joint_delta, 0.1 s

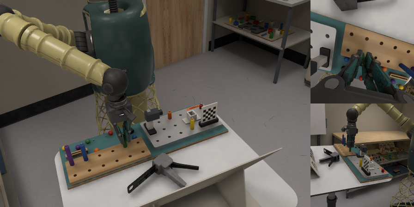R joints 130 24 52 100 -55 -69 44, 730 -44 83, -1 0 -100, 22 -98 0, 11. Torso joints 565. Camera 1524 -30 785, -80 11 -59, 18 98 -6

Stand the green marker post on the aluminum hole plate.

R510489511487516485500489
